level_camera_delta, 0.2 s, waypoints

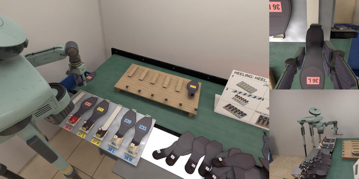R -334 651 714, 0 100 -1, -91 0 42, 36. Base. Camera 783, 2 70 71, 100 -3 0

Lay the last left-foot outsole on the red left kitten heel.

R500498498501500500494 B414472500
